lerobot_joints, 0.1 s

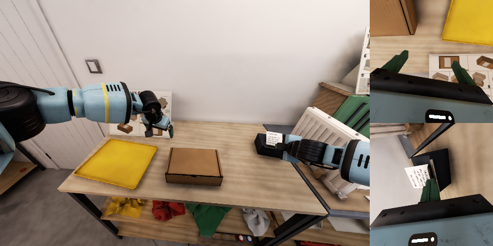R joints 116 59 -121 95 -145 40 -8, 639 -421 952, 75 -13 -64, -63 13 -76, 0. L joints 125 27 -116 83 -90 62 42, 629 171 1010, 35 0 -94, 23 97 8, 110. Torso joints 467. Base. Head 5 35. Camera 162 8 1403, 82 7 -57, 9 -100 0
{"right_j1.pos": 115.5, "right_j2.pos": 59.2, "right_j3.pos": -120.6, "right_j4.pos": 94.6, "right_j5.pos": -144.6, "right_j6.pos": 39.8, "right_j7.pos": -7.8, "right_grip.pos": 0, "left_j1.pos": 124.9, "left_j2.pos": 27.3, "left_j3.pos": -116.0, "left_j4.pos": 82.7, "left_j5.pos": -90.3, "left_j6.pos": 61.6, "left_j7.pos": 42.4, "left_grip.pos": 100, "t1.pos": 467.0, "forward.pos": 0.0, "left.pos": 0.0, "turn_left.pos": 0.0, "pan.pos": 5.0, "tilt.pos": 35.0}

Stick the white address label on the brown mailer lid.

{"right_j1.pos": 121.3, "right_j2.pos": 60.2, "right_j3.pos": -121.8, "right_j4.pos": 96.6, "right_j5.pos": -138.1, "right_j6.pos": 41.8, "right_j7.pos": -12.9, "right_grip.pos": 1, "left_j1.pos": 124.7, "left_j2.pos": 27.2, "left_j3.pos": -116.1, "left_j4.pos": 82.6, "left_j5.pos": -90.4, "left_j6.pos": 61.5, "left_j7.pos": 42.4, "left_grip.pos": 100, "t1.pos": 467.7, "forward.pos": 0.1, "left.pos": 0.0, "turn_left.pos": 0.0, "pan.pos": 5.0, "tilt.pos": 35.0}
